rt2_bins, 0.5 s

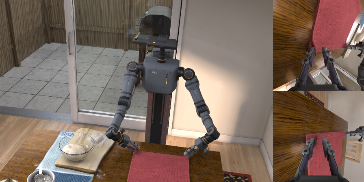R 566 -100 44, -28 70 -66, 2 69 72, 26. L 555 262 44, 15 -66 -74, 29 -69 67, 25. Camera 2259 110 1376, -88 -12 -46, -15 99 4

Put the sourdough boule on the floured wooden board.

0 128 113 130 128 128 128 194 128 142 130 128 128 128 194
